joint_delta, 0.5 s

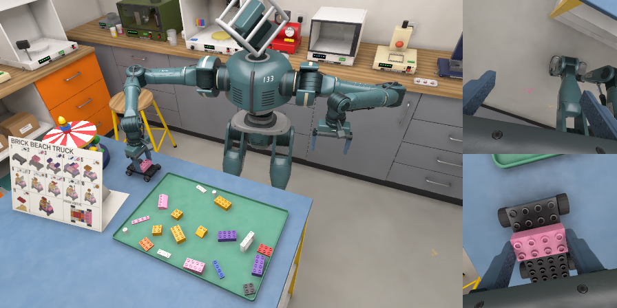R joints 106 81 -116 106 -90 79 -55, 394 -425 56, 1 0 -100, 99 -17 1, 62. L joints 134 96 -120 144 -81 102 -130, 249 329 148, 1 1 -100, 0 -100 -1, 110. Torso joints 385. Base. Camera 1190 219 906, -72 -22 -66, -25 97 -5

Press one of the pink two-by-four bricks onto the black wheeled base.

R482497492492494476496489 L500491499498503497505500 B500500500
